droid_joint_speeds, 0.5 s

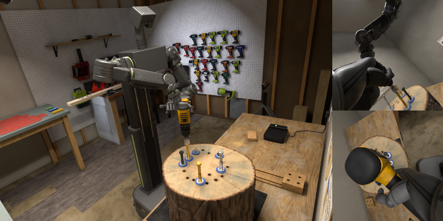R joints 103 46 -119 120 -127 58 50, 539 -139 1165, 82 42 -39, -19 -44 -88, 5, tips 27 27 94, 20 54 85, 4 35 74, -8 29 69, -24 42 68. L joints 15 22 -69 117 -50 -27 69, 371 -132 1112, 55 -61 -57, -38 42 -82, 0, tips 29 -55 86, 17 -35 54, 5 -34 54, -8 -32 49, -18 -32 46. Torso joints 922. Base. Camera 1113 -818 1566, -69 62 -38, 70 71 -12

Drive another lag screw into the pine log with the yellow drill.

[0.00, -0.01, -0.03, 0.00, -0.02, -0.02, 0.02, 1.00, 0.002, -0.005, 0.003, 0.000, 0.000, 0.000, 0.000, 0.000, 0.000, -0.002, 0.003, 0.000, 0.002, -0.004, 0.002, 0.00, 0.01, -0.02, -0.01, -0.06, 0.00, 0.06, 1.00, 0.000, 0.000, 0.000, 0.000, 0.000, 0.000, 0.000, 0.000, 0.000, 0.000, 0.000, 0.000, 0.000, 0.000, 0.000, -0.004, 0.000, 0.000, 0.000]
